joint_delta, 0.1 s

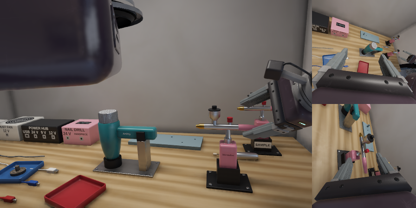R joints 100 66 10 95 -126 -65 126, 171 -498 1048, 80 32 -51, 59 -26 76, 70. L joints 18 -11 51 133 -75 -53 -147, 326 93 1212, 49 -65 -58, -56 -75 35, 94. Torso joints 930. Base. Camera -228 -229 1177, 97 -13 -19, -14 -99 -6

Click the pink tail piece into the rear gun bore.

done
